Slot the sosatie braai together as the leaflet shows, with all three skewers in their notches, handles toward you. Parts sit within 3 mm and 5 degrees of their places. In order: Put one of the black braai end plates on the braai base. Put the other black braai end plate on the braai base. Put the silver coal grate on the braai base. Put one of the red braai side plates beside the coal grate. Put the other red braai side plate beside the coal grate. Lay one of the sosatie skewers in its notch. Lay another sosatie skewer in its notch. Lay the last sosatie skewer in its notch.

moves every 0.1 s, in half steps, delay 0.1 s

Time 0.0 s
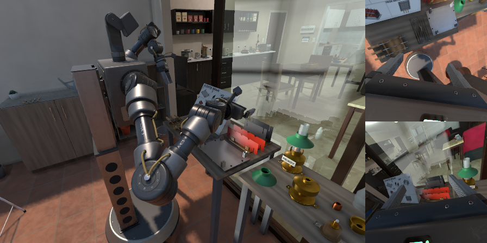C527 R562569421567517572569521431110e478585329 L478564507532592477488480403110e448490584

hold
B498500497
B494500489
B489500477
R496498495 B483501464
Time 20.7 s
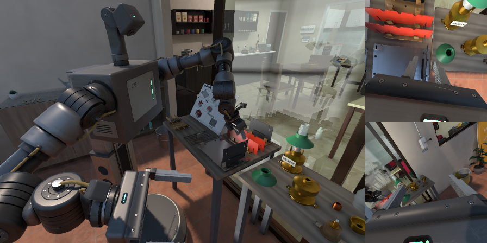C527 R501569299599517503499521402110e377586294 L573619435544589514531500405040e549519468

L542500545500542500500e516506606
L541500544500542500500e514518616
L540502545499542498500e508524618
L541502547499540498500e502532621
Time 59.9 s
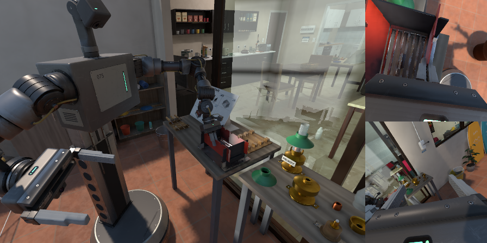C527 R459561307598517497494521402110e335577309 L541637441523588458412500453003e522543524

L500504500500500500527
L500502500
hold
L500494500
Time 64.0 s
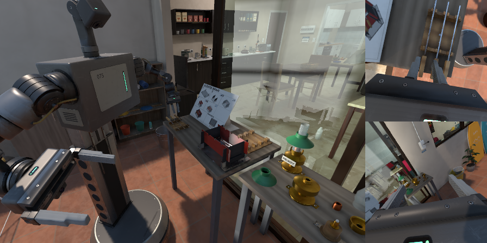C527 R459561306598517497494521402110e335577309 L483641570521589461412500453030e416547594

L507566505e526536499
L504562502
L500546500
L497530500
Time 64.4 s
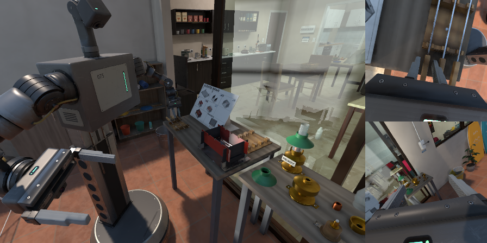C527 R460561307598517497494521402110e335577309 L484652570521590461412500453030e420552594

L500512500500500500500
hold
hold
hold
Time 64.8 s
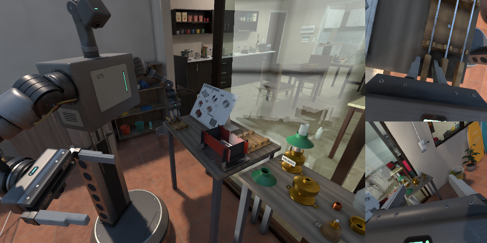C527 R459561306598517497494521402110e335577309 L484656570520590461412500453030e422554594

hold
L500500500500500500470
hold
L500500500
hold
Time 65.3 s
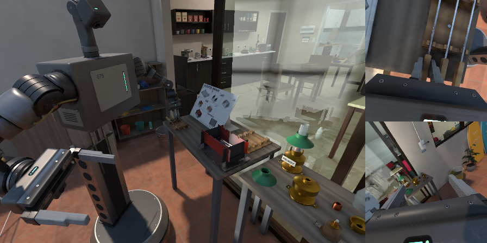C527 R459561306598517497494521402110e335577309 L484656570520590461412500453014e422554594

hold
hold
L500484500
L500456500
L508426488500496500500e479470503
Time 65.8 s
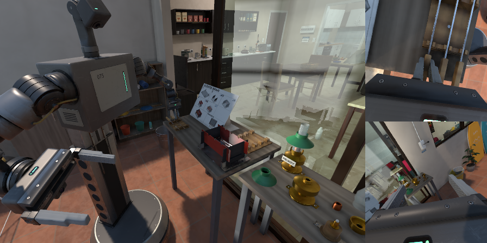C527 R460561307598517497494521402110e335577309 L484654571521590461412500453013e422553594

L525412468500490500500e480474502
L546416446500484500500e496486501
L564434428500480500500e524498503
L573452417499476498500e545508503
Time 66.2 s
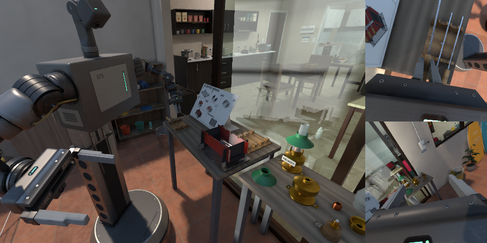C527 R459561306599517497494521402110e335577309 L490639564523590463415500447013e418548595

L575460413499474498500e564508503
L576460411499472498500e576502502
L574462408499472498500e592498499
L571466405499468498500
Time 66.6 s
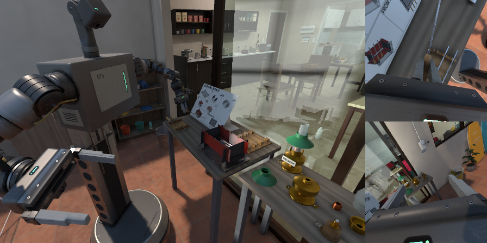C527 R459561307598517497494521402110e335577309 L504631547530590468426500433013e429549595

L569470402500466500500
L566474402500464500500
L563478402500462500500
L560480399499460498500
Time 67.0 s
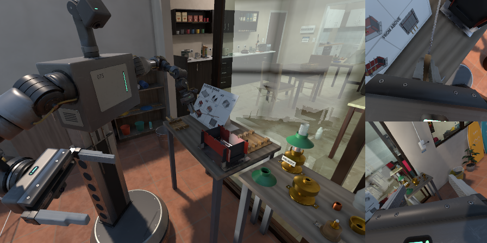C527 R459561307598517497494521402110e335577309 L517625528536590475443500418013e453545593

L559480397499460498500
L555482396500460500500
L552482393500460500500
L547486390500460500500
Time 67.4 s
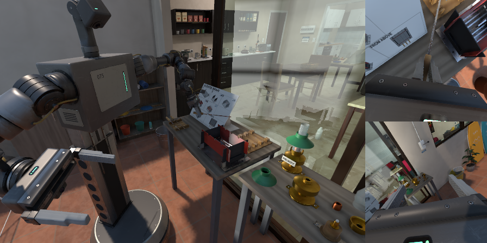C527 R459561307598517497493521402110e335577309 L528622508542590486467500405013e486536578

L540490388499462498500
L530492386499462498500
L523496384500462500500
L515498383500464500500e569468300
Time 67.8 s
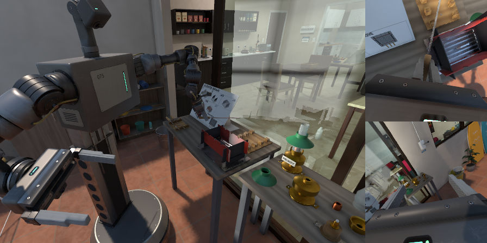C527 R460561306598517497493521402110e335577309 L535620486544590496492500400013e514528545

L509502380500466500500e546472305
L505502381500468500500e524480316
L502506381500468500500e508490328
L500506382499468498500e495494340
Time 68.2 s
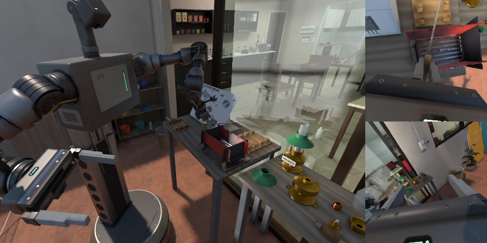C527 R460561306598517497493521402110e335577309 L537621466544590506512500401013e524523508

L500506382499468498500e480488341
L500506385500470500500e472496357
L501504392500472500500e468506376
L499506408500476500500
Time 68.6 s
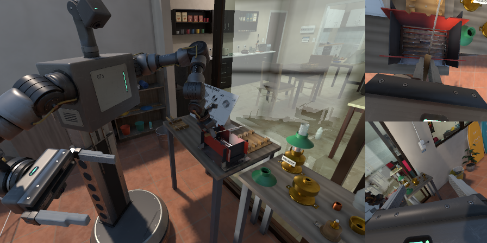C527 R460561306598517497493521402110e335577309 L537622443542590515533500406013e521521477

L499508426499482498500
L499514450499488498500
L502518475
L502516493500498500500
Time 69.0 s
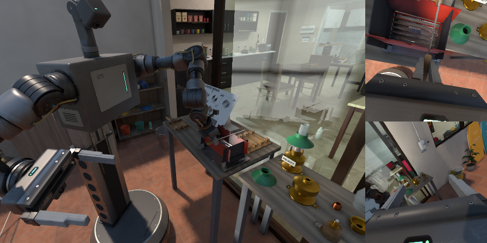C527 R459561306598517497494521402110e335577309 L537624427539590520546500411013e515525461

hold
hold
hold
hold
hold
